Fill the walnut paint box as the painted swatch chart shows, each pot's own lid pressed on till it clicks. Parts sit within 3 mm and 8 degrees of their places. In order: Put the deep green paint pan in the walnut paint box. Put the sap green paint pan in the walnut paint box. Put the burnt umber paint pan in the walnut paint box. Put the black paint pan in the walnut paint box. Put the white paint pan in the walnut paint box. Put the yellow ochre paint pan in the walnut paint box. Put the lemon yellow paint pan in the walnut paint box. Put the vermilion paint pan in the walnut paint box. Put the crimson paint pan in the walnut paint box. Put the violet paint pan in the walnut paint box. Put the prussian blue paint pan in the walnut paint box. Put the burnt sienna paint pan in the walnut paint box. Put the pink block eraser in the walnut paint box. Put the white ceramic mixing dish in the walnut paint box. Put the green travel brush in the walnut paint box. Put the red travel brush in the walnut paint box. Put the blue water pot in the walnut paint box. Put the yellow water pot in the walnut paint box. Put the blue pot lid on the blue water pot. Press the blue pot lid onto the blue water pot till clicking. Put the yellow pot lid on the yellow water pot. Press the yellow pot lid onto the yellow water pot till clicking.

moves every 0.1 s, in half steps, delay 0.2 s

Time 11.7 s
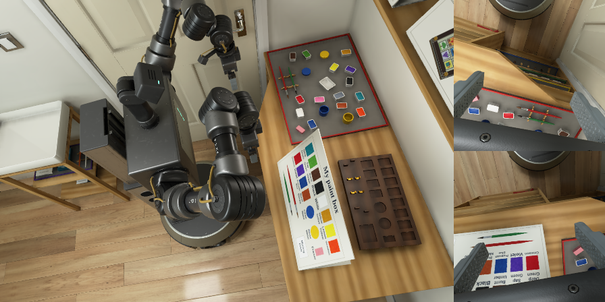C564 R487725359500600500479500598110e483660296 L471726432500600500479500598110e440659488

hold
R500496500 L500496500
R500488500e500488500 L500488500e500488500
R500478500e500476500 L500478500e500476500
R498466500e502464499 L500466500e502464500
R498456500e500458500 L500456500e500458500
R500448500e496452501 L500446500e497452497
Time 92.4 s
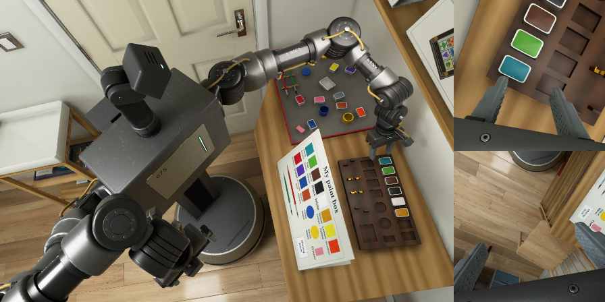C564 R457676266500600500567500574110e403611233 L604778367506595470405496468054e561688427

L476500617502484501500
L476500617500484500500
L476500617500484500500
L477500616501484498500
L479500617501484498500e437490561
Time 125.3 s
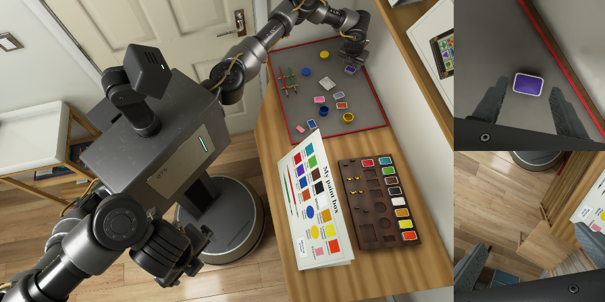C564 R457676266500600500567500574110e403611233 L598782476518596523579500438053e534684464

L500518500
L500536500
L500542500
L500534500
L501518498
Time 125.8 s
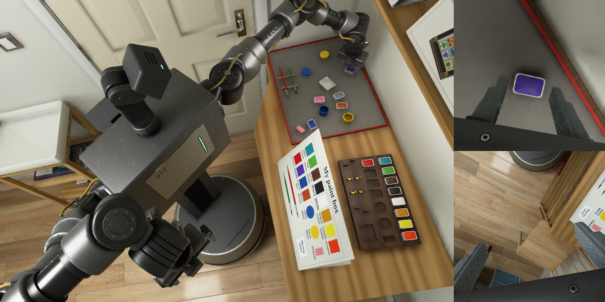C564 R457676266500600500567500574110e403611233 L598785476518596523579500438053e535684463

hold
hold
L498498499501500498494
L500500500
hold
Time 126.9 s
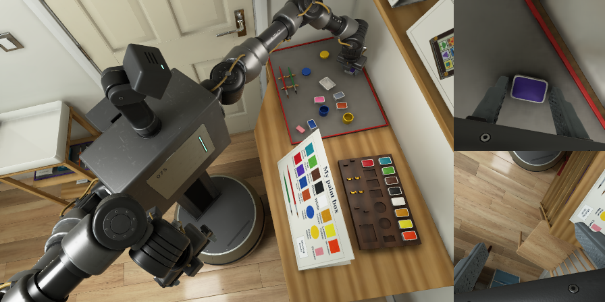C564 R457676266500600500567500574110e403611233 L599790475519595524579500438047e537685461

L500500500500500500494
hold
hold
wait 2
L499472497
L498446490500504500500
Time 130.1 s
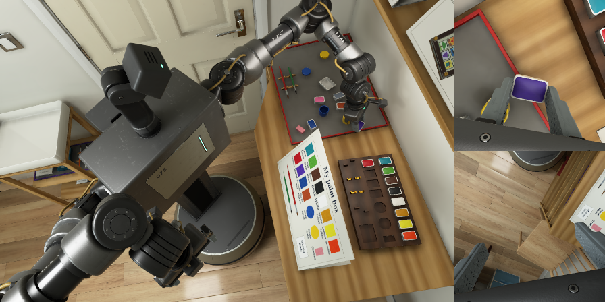C564 R457676266500600500567500574110e403611233 L591777395524596482440500420041e544685454

L506500427498540499500
L506498427500540500500
L506498427500538500500e538500445
L506500427500540500500
L510498429500540500500
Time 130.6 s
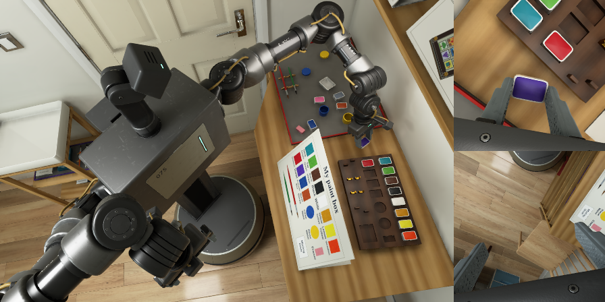C564 R457676266500600500567500574110e403611233 L592777377516595475416500446041e553688443

L509500431500540500500
L509500431500538500500
L509504435500536500500
L509508444500532500500
L506522465500520500500
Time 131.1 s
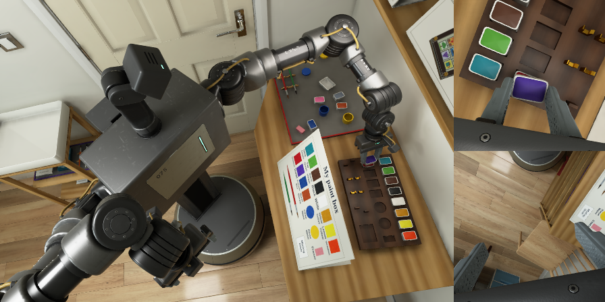C564 R457676266500600500567500574110e403611233 L594778359506596471402500478041e561688428

L502534487
L500526500
L501510503
hold
hold
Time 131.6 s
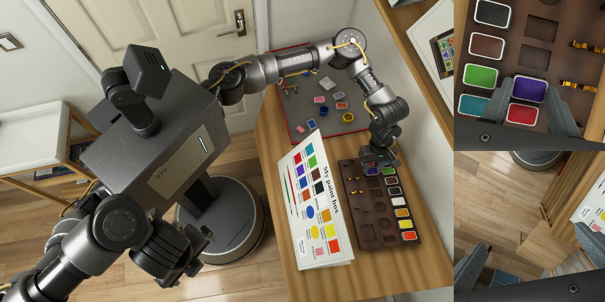C564 R457676266500600500567500574110e403611233 L596783351502596471400500493041e564691418

hold
hold
L498508499500502500500
L498518499
L498522499
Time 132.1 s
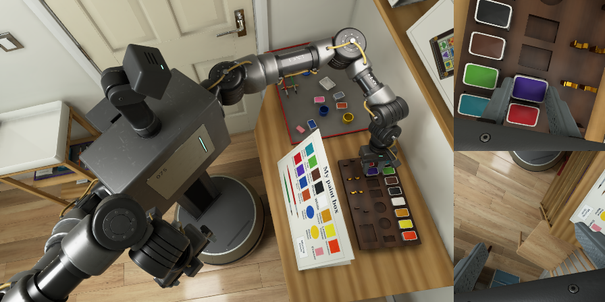C564 R457676266500600500567500574110e403611233 L596783351502596471400500493041e564691418

L498520499
L500512500
hold
hold
hold
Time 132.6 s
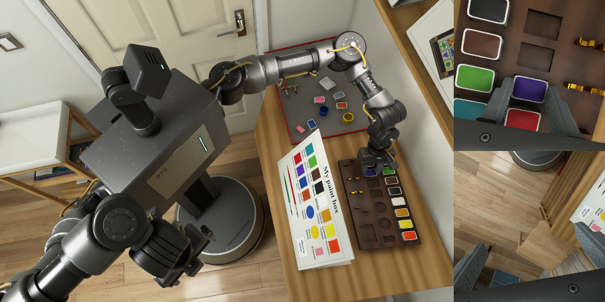C564 R457676266500600500567500574110e403611233 L596787351502596471400500494041e564693417

L500502500500500500510
hold
hold
hold
L498496499
L498472504500498500500
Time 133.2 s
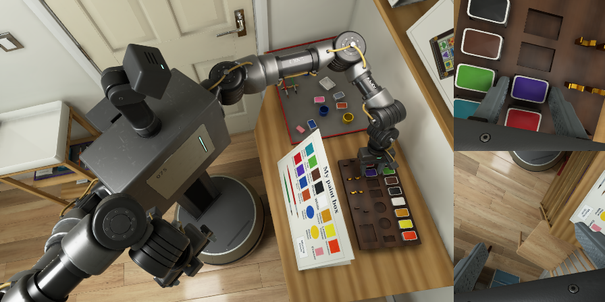C564 R457676266500600500567500574110e403611233 L596788351502596470400500494051e564693418

L497450512502492501500
L492452530504480500500
L484470546506468501503
L482486556506462501500
L480496555505462503500
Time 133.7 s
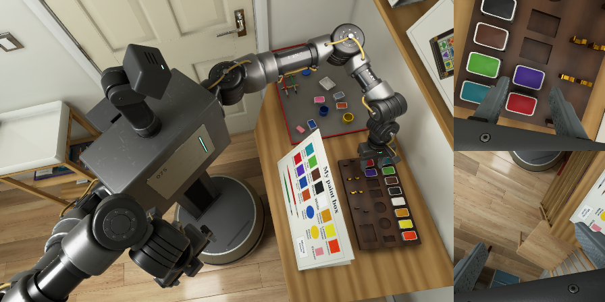C564 R457676266500600500567500574110e403611233 L594780355505596473401500484051e563690422

L477502556505460503500
L476502553505460503500
L475500552505462503500
L473500551507462503500
L473500551506460505500
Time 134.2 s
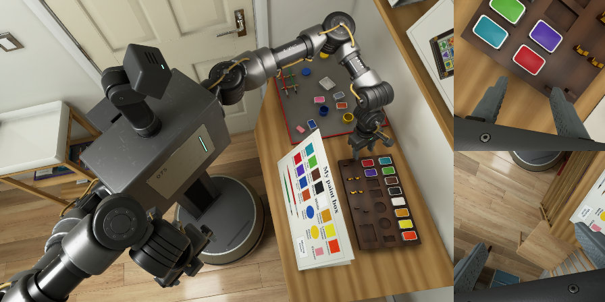C564 R457676266500600500567500574110e403611233 L589779369511597480413500451054e559688433

L472500549505460504500
L470500548505460504500
L467500546505462504500
L465500545504462506500
L463500544504462506500
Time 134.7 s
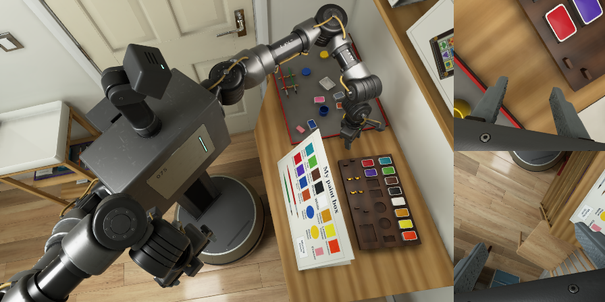C564 R457676266500600500567500574110e403611233 L582779381513598489435500424054e554688441

L462500542504462506500
L461500543504460506500
L461500539504462506500
L458500540504460506500
L456500536501462507500
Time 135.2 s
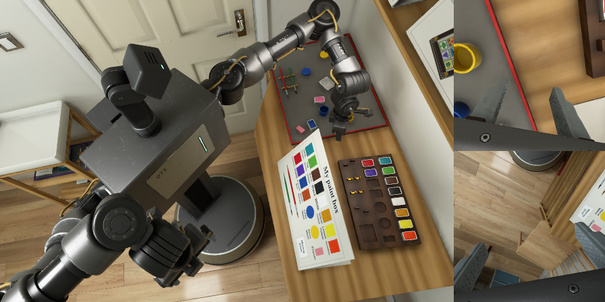C564 R457676266500600500567500574110e403611233 L572779392511599496465500406054e549687448

L455500538501462507500
L454500535501460507500
L453500533501460507500
L451500532501462507500
L449500531499462506500
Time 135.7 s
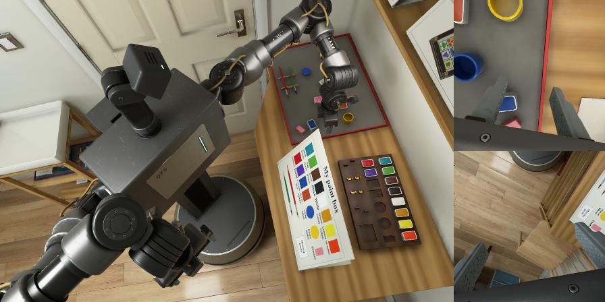C564 R457676266500600500567500574110e403611233 L561779402506600500499500400054e544685455

L454500526499464506500
L460502523499470506500
L473514514500480504500
L488526507
L497522501500498500500
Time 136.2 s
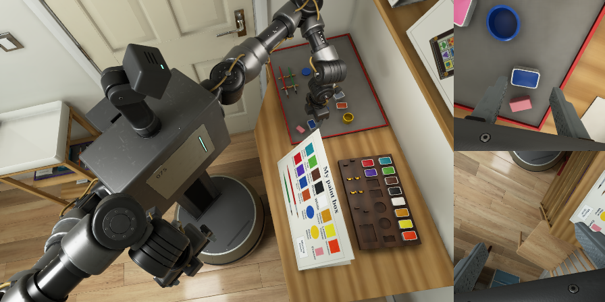C564 R457676266500600500567500574110e403611233 L549780409500600500529500404054e537683461

hold
hold
hold
hold
hold
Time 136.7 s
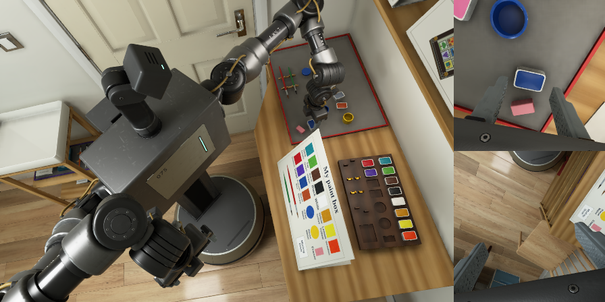C564 R457676266500600500567500574110e403611233 L549783409500600500531500405054e538684461

L500518500
L500534500
L500538500
L500532500
L500520500
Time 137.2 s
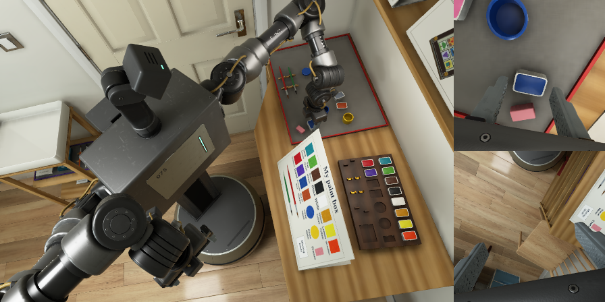C564 R457676266500600500567500574110e403611233 L549787409500600500531500405054e539684460

hold
hold
L498498499500500500494
hold
hold
L500500500500500500494
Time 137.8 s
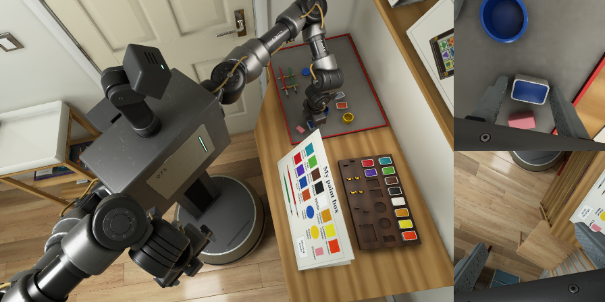C564 R457676266500600500567500574110e403611233 L549791409500600500531500405054e540686458

hold
L500500500500500500494
hold
L500500500500500500494
hold
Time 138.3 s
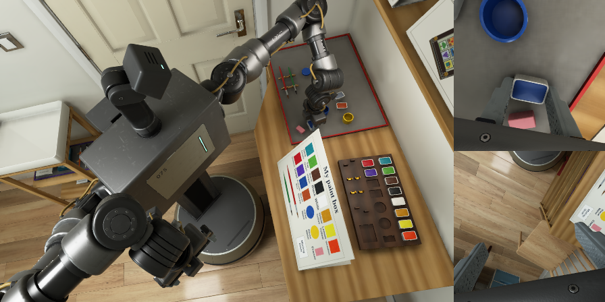C564 R457676266500600500567500574110e403611233 L549791409500600500531500405041e540686458

hold
L503474499
L512448497500496500500
L542438491500486500500
L571446486500476500500
L594466477500468500500
L600484469500462500500
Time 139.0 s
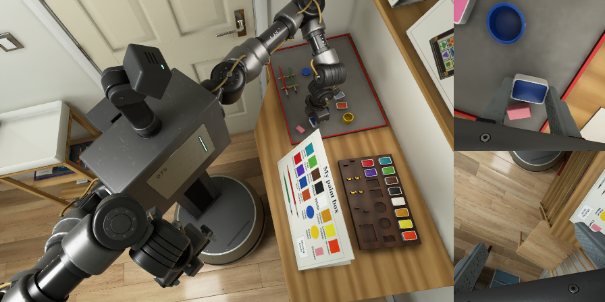C564 R457676266500600500567500574110e403611233 L552783409500600500535500406041e538684460

L599496461500460500500
L590500457501462498500e550506442
L581500453501462498500e551502436
L575498447501460498500e548500432
L564500442500460500500
